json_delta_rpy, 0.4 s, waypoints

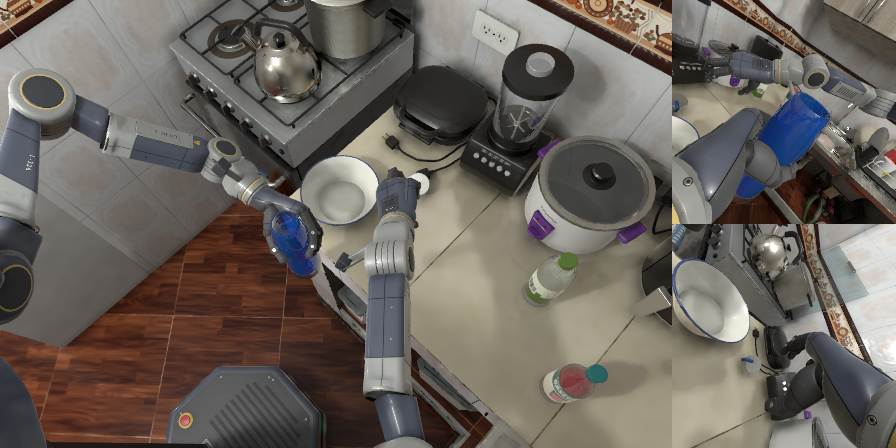R 687 -46 173, 55 -2 -84, 45 85 27, 75, tips 15 2 125, 24 91 126, 6 92 125, -10 40 66, -21 39 59. L 454 17 217, -53 -77 -37, -82 58 -3, 34, tips 15 -22 123, 20 -72 124, 4 -70 125, -12 -76 121, -27 -81 110. Camera 344 -324 1024, 23 37 -90, 71 -69 -10

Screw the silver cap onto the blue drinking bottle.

{"right": {"position": {"x": 42.8, "y": 46.3, "z": -11.6}, "rotation": {"roll": -2.6, "pitch": -18.2, "yaw": 5.7}, "thumb": {"thumb_x": 0.1, "thumb_y": 0.4, "thumb_z": 0.0}, "index": {"index_x": 0.0, "index_y": -0.1, "index_z": 0.0}, "middle": {"middle_x": 0.0, "middle_y": -0.1, "middle_z": 0.0}, "ring": {"ring_x": 0.1, "ring_y": -0.1, "ring_z": -0.2}, "little": {"little_x": 0.2, "little_y": 0.0, "little_z": 0.0}}, "left": {"position": {"x": 1.1, "y": 0.1, "z": -0.4}, "rotation": {"roll": 0.0, "pitch": 0.2, "yaw": -0.1}, "grip": 0.20, "thumb": {"thumb_x": 3.7, "thumb_y": -36.6, "thumb_z": -12.5}, "index": {"index_x": -0.2, "index_y": 19.3, "index_z": -4.1}, "middle": {"middle_x": 0.4, "middle_y": 14.2, "middle_z": -5.3}, "ring": {"ring_x": 0.4, "ring_y": 6.7, "ring_z": -1.6}, "little": {"little_x": 0.0, "little_y": 0.2, "little_z": 0.0}}}
